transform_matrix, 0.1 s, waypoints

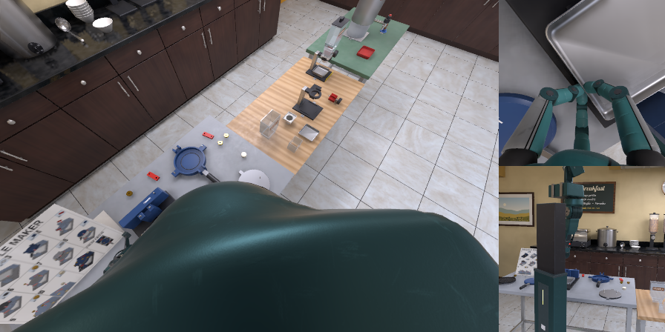R 192 409 44, 12 -19 -97, -47 -87 12, 0, tips 0 -4 150, 10 6 151, -6 3 152. Base. Camera 89 -18 885, 41 -13 -90, -30 -95 0
matrix: 0.872 -0.475 0.120 0.192 -0.448 -0.872 -0.194 0.409 0.197 0.116 -0.974 0.044; gripper: 0.000; thumb: 0.000 -0.004 0.150; index: 0.010 0.006 0.151; middle: -0.006 0.003 0.152
base: 0.000 0.000 0.000

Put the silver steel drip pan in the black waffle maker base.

matrix: 0.869 -0.476 0.134 0.192 -0.449 -0.873 -0.190 0.409 0.207 0.105 -0.973 0.043; gripper: 0.042; thumb: 0.000 0.021 0.131; index: -0.023 -0.013 0.120; middle: 0.030 -0.017 0.116
